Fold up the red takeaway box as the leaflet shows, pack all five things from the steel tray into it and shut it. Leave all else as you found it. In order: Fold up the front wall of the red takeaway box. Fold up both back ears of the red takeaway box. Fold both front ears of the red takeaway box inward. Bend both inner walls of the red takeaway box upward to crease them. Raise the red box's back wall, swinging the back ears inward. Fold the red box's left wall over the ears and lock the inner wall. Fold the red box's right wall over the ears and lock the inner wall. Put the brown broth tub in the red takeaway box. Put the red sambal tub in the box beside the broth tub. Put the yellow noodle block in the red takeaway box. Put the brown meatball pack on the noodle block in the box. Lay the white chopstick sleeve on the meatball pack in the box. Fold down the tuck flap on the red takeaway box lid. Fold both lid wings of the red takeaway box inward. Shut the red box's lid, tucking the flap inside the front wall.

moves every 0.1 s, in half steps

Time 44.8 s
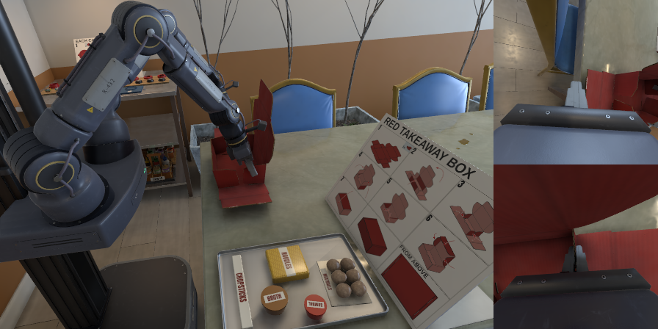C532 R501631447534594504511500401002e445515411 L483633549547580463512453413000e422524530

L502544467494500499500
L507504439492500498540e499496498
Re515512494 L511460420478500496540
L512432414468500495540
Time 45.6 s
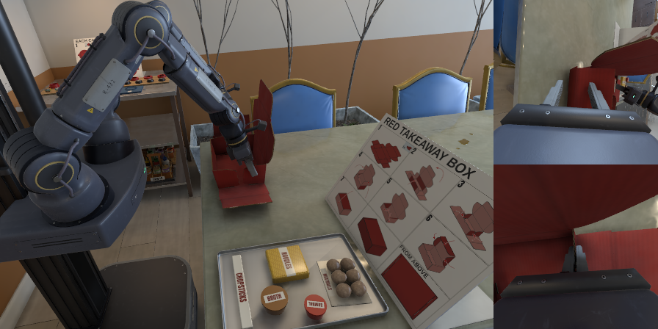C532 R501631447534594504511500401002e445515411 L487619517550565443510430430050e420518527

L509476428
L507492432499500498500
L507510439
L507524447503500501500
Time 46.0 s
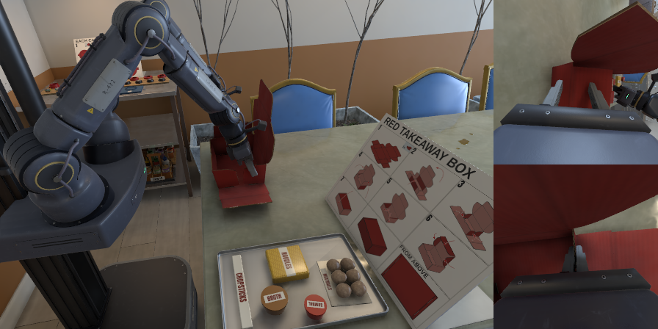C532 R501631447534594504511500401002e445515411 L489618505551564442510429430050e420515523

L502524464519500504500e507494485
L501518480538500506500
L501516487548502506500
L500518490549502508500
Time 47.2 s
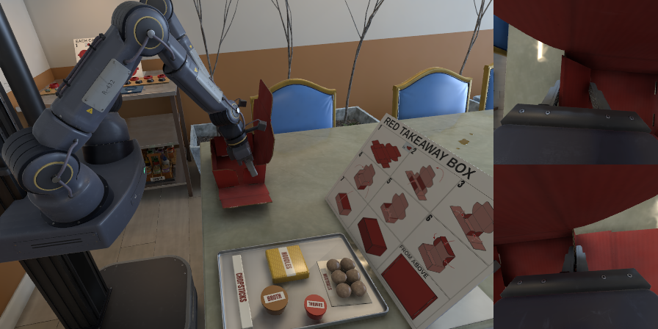C532 R501631447534594504512500401002e446515411 L490634498543590504513498401050e432510496

R499512498 L495532521
L496532519502500503490
L495528521502500503490
L495526521502500503490
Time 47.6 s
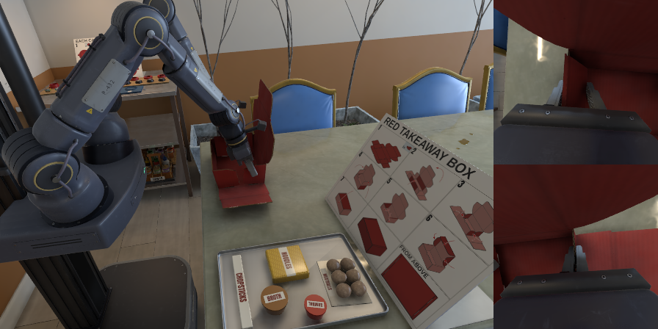C532 R501631447534594504512500401002e445516411 L490636499543590503513497401042e433512501

L495524525505498504490
L494522526505498504490
L495520525505498504490
L495518525507498503490
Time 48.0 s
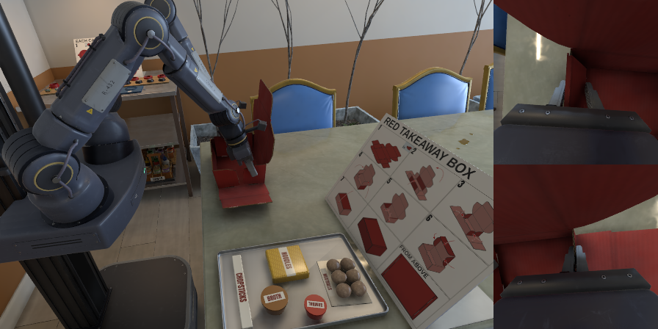C532 R501631447534594504512500401002e445515411 L490637500543590502513496401036e432513503

L494514523507498503490
R498512497498500504518 L496510522507498503490
L495508521507498503490
R499512496499502503500 L494506516506498501490
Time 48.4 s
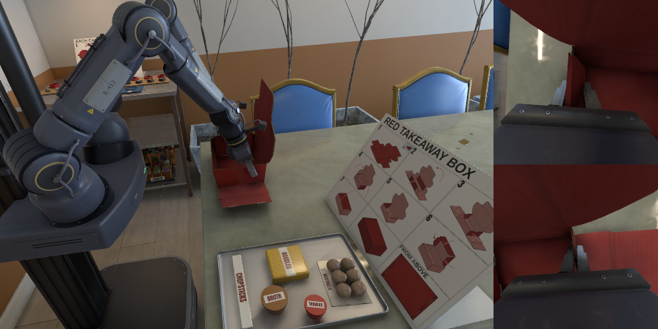C532 R500633447533594503512499401013e445516411 L490637502542590504514498401031e433513502

L495506513504498502490
L497506507504500502490
hold
R497492499
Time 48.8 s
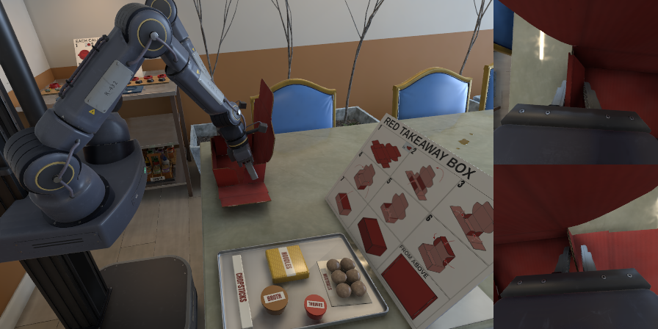C532 R500633447532595503511500401020e446516411 L489637503542591505514499401030e433512501

R486460497
R473428496500496500540
R473432496495478503540
R478454496492456506540 L497504502501500502490
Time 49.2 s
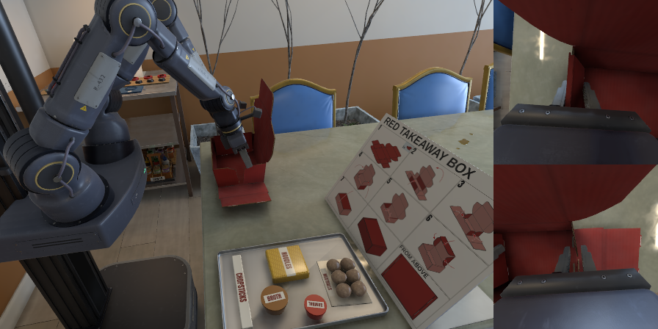C532 R496621447531595505523498403025e442509404 L489637503542591505514499401029e433513501

R485478496490442510540
R486490497488436511540
R489496498487434509540 L498504501
R488496496488432508529
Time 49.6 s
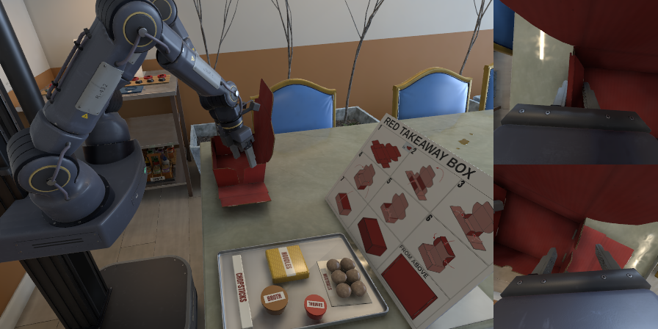C532 R493618446520598509566493425083e447509393 L489637503542591505514499401026e433512501

R488496496490432510500 L497504499500500500490
R489494495488434511500
R487496495487434509500 L499504498501500502490
R488496493488434508500 L499504498501500502490
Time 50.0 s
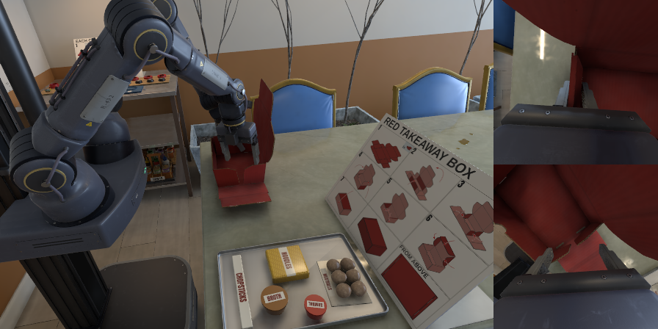C532 R491617445509599507594494466090e453513386 L489638503542591505514499401021e433512501

R488496493488434508500 L499504498502500499490
R489498495490436510500 L498504501502500499490
R489512495491448508500 L497504499500500500490
R494526495492462506500 L499504498500500500490
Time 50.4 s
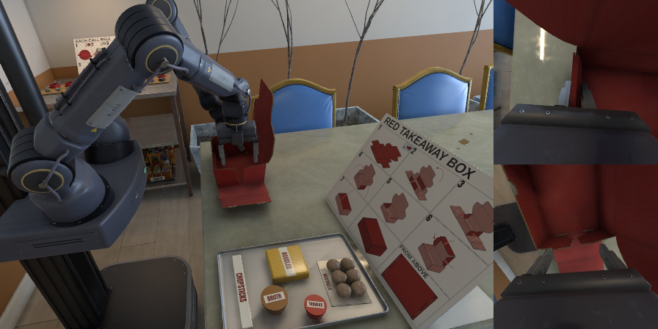C532 R489619444500600502600500509090e457518384 L489638503542591505514499401017e433513502

R496522498497480502500
R499508498500494500500
hold
L499502498
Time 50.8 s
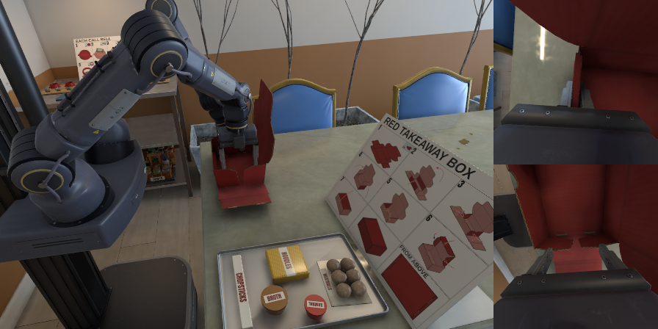C532 R489621444500600501599500514090e458520385 L489638503542591505514499401012e433513502

hold
L499502498500500500494
L499504498500500500494
L499506498500500500494
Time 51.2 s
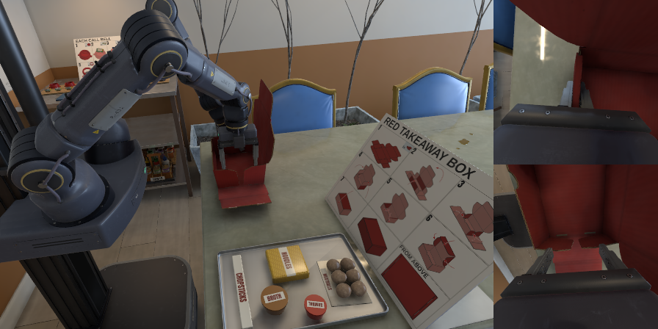C532 R489621444500600501599500514090e458520385 L489638503542590506514500401010e433513502

L499504498
L499500498
hold
L499498498
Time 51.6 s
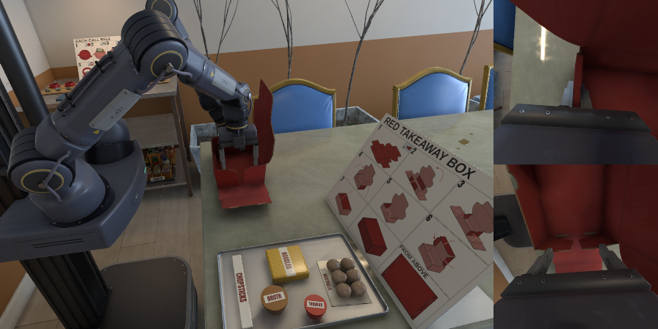C532 R489621444500600501599500514090e458520385 L489638503542590506514500401009e433513502

hold
hold
hold
L500498500500500500507
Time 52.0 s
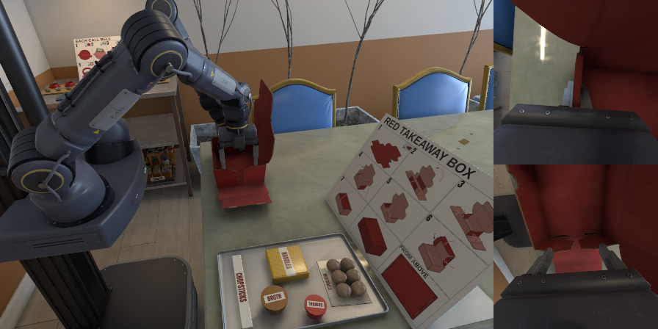C532 R489621444500600501599500514090e458520385 L489638503542591506514500401009e433513502

L499500498
L499502498
hold
hold
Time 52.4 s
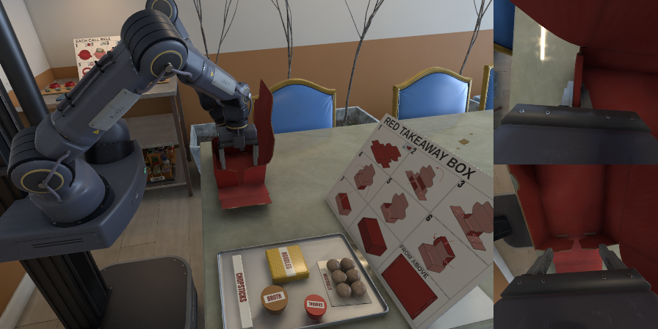C532 R489621444500600501599500514090e458520385 L489638503542591506514500401009e433513502

hold
hold
hold
R497508499 L497506499
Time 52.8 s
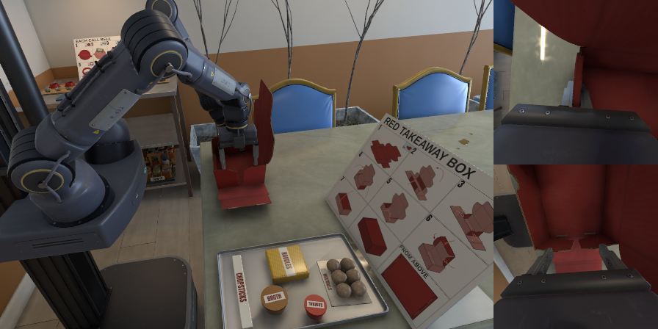C532 R489621444500600501599500514090e458520385 L489638503542591506514500401009e433513502

R497516499500500500495 L497510499
R499516498 L497512499
R500510500500500500490 L497514499
R499512506 L497514499
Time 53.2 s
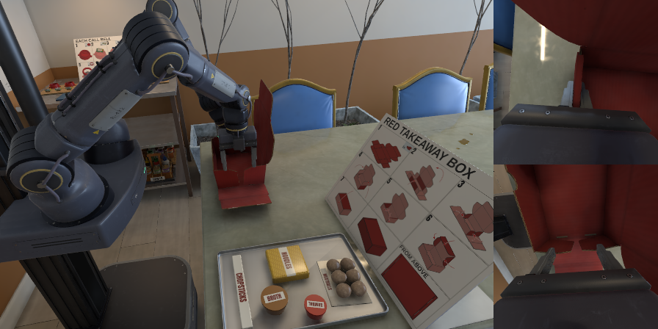C532 R489623444500600501599500514081e459521386 L489638503543590506514500401009e433514503

R497512509498500501487
R497514507
R498516501500500500493
L497512499
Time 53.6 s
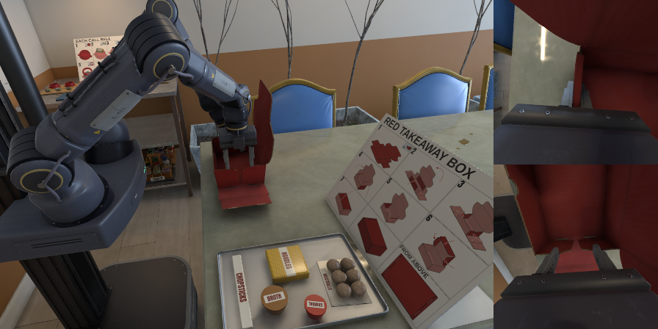C532 R489623446500600501599500514063e459522387 L489638503542590506514500401009e433514503

Le506508498
hold
L497512499
L497518499498500501500
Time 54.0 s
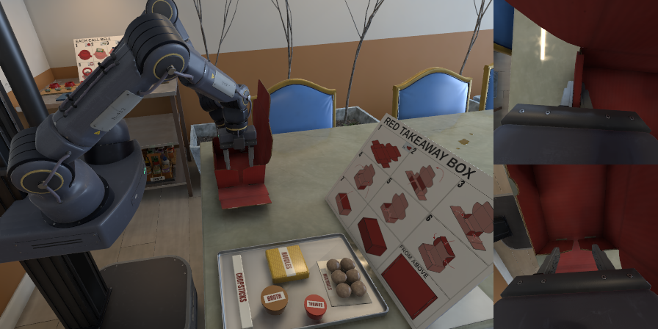C532 R489623446500600501599500514063e459522387 L489639503542590506514500401009e434514502

L497526499
L497532499
L500536500
L500534500
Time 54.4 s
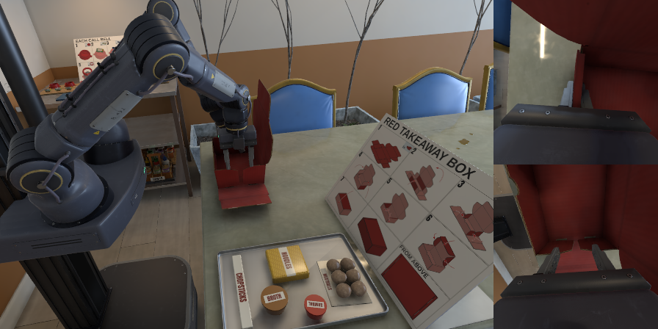C532 R489623446501600501599499514063e459522387 L489640503540591505514499401010e435514500

hold
hold
R498490497 L500518500
R498468494501504502460 L500506500
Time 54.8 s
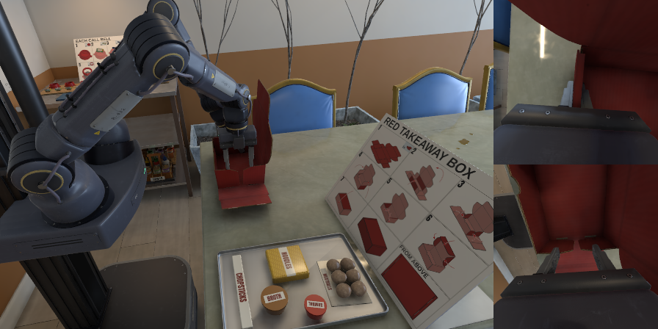C532 R489622446500600501599500514064e459522387 L489640503540591505514499401009e435514500

R499462481511526502460 L500504500
R496472462519548504460
R499482452524560503460
R502484453525560505460
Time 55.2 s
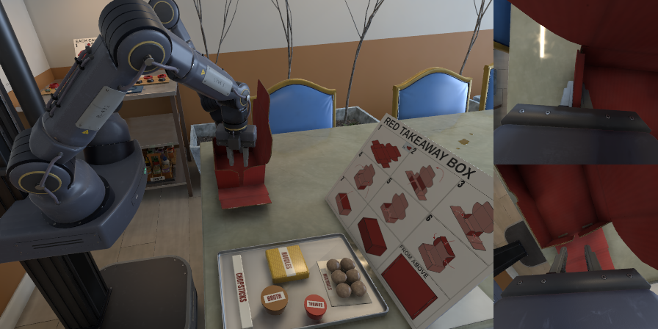C532 R489616438500599515598503478026e454515376 L489640503540592505514499401009e435514499

R505484451528562505467
R507488449527560504500
R512492446525560505500
R517496443525560505500
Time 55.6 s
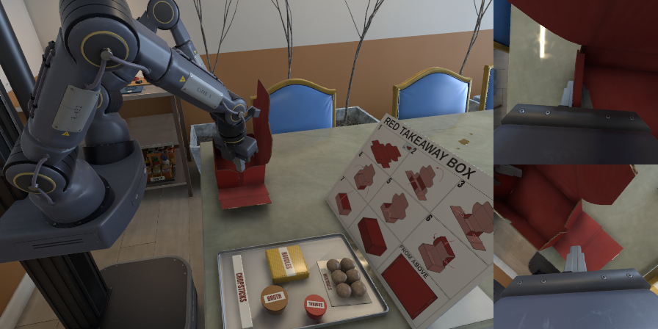C532 R491614428507595531581513443000e447510362 L489640503540592505514500401009e435514499

R524502440525560505500
R531506435525560505500
R533510434525560505500
R535510430527562504500
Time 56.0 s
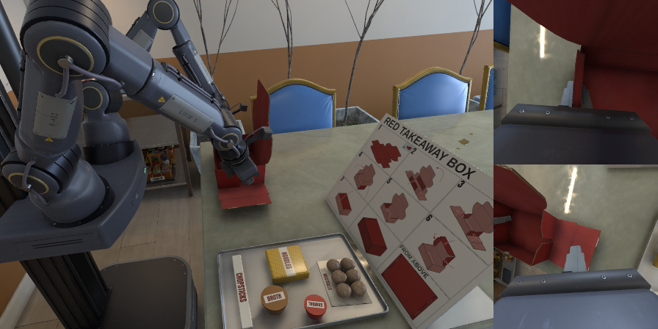C532 R497615414521588542547529417000e443510350 L489640503540592505514500401009e435514499

R537512431527560504500
R534510433524556503500
R522506458514534503500
R507502485
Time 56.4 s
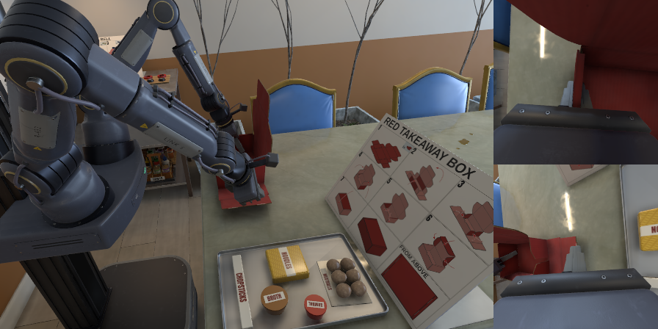C532 R504617401536581546513544411000e440513341 L489640503540592505514500401009e435514500

R498500501500502500500
hold
hold
hold
